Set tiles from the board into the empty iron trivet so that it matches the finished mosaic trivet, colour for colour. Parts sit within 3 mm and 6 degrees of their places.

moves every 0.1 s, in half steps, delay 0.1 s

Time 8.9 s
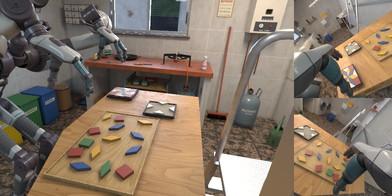C522 R440549396501600500598499479119t521486652i530630654m506630655e336554341 L453546514500600500402500521119t522514652i530370654m506370654e421528629

hold
Ri499500500m500498500
Ri497500500m500476498
Ri494500500m501446482
Ri493500499m502434454
Rm502453449
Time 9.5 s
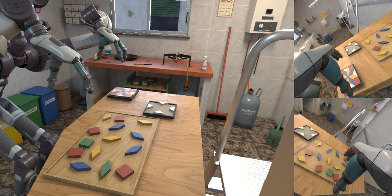C522 R440549396501600500598499479109t521486652i527630653m506602651e336554341 L453546514500600500402500521119t522514652i530370654m506370654e421528629

Rm502480464
hold
Rm500498492
Rm500499494
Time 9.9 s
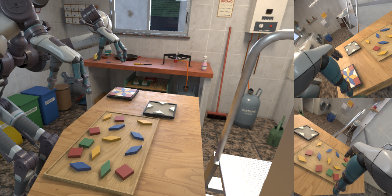C522 R440549396501600500598499479084t521486652i522626654m508555599e336554341 L453546514500600500402500521119t522514652i530370654m506370654e421528629

hold
R501502504502500499500
R505504509506500500500
R507508515510502499500
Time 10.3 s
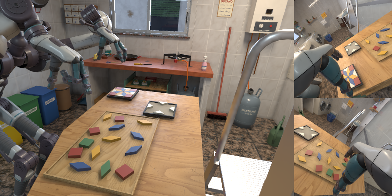C522 R440549396501600500598499479083t521486652i522625654m508554593e336555341 L453546514500600500402500521119t522514652i530370654m506370654e421528629

R511512522513502500500e500500500
R513514527516502499500e500502500
R515514533523504499500e500506500
R517518539527504499500e497512499
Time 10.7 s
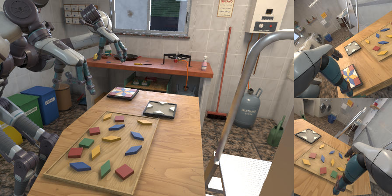C522 R443552401501600509597501477083t521486652i522625654m508554593e337555341 L453546514500600500402500521119t522514652i530370654m506370654e421528629

R519518544531506498500e498508501
R519520551534508501500e500510500
R518518555539508502500e497512499
R521516558545510502500e498512501
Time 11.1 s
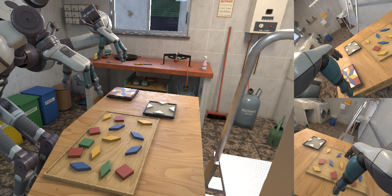C522 R447555411502595531596506474083t521486652i522625654m508554593e337557341 L453546514500600500402500521119t522514652i530370654m506370654e421528629

R522516560550514504500e496516499
R521514563554516510500e498514501
R521510563557516513500e498516501
R522504560561518513500e496516501
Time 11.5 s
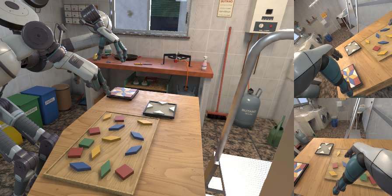C522 R451558426503579561593520470083t521486652i522625654m508554593e338560341 L453546514500600500402500521119t522514652i530370654m506370654e421528629

R523504558565522518500e493518498
R526498553568524522500e496518499
R528496547572526527500e496522501
R528490539576528532500e494518500
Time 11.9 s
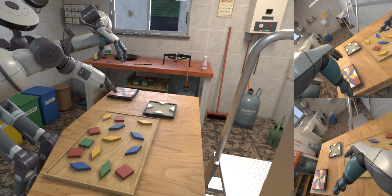C522 R457557440506544589585545472083t521486652i522625654m508554593e338563342 L453547514500600500402500521119t522514652i530370654m506370654e421528629

R529488530580528537500e494518500
R530486522582528542500e494518500
R530484513583528548500e496514501
R529482505585526554500e496514501
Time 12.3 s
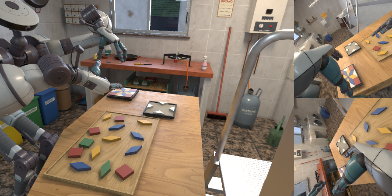C522 R464552447520493598564576492083t521486652i522625654m508554593e338567342 L453546514500600500402500521119t522514652i530370654m506370654e421528629

R527482497585524560500e496514501
R525480492586520562500e496512501
R520484491585516566500e496508499
R519490487583514567500e496506499
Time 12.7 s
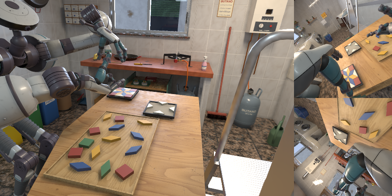C522 R471546446549451572531587538083t521486652i522625654m508554593e337570342 L453546514500600500402500521119t522514652i530370654m506370654e421528629

R517492488582512568500e497502499
R517496488582510568500
R519496487582510568500
R521496487581510566500
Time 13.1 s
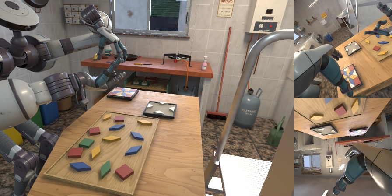C522 R476544442580451534499555584083t521486652i522625654m508554593e337570342 L453547514500600500402500521119t522514652i530370654m506370654e421528629

R522496489578510565500
R520496491576512565500
R521492493576514563500
R517492494573518562500e515470501
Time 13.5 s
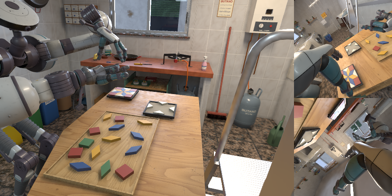C522 R481545438599484505494495600083t521486652i522625654m508554593e339567342 L453546514500600500402500521119t522514652i530370654m506370654e421528629

R515496493569520561500e518466503
R510498492566524560500e518460503
R504502492561526558500e518456504
R497504492556530555500e516456503
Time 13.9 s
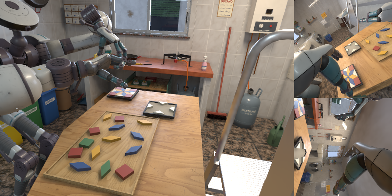C522 R485546435595529494521447582083t521486652i522625654m508554593e342559343 L453547514500600500402500521119t522514652i530370654m506370654e421528629

R492508488551532553500e511454503
R488512483545534548500e509454503
R482514478538536544500e510456505
R479516473533538542500e508462504
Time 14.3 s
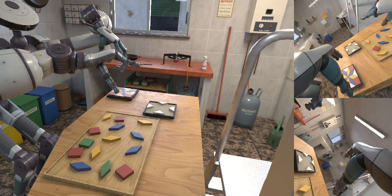C522 R483549433576565494559436549083t521486652i522625654m508554593e345550343 L453546514500600500402500521119t522514652i530370654m506370654e421527629

R475514470530538539500e508466506
R472514467527538535500e503468503
R469514464521538533500e501470502
R468512460516538530500e501472502
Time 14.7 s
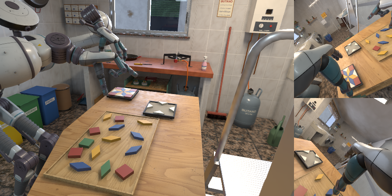C522 R476554427552585495585449514083t521486652i522625654m508554593e346543344 L453547514500600500402500521119t522514652i530370654m506370654e421528629

R466514461514536529500e501476502
R466512461513534525500e501482502
R464510461510532524500e499482503 Le500500500
R465510463508532523500e501486502
